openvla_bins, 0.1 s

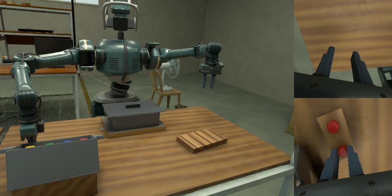R -436 198 747, -7 95 32, -37 -32 87, 17. L 343 -67 1102, -6 94 33, -100 -5 -5, 33. Base. Camera 492, 6 -95 -32

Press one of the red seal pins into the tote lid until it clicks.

128 128 128 128 128 128 22 128 128 128 128 128 128 76 128 128 128
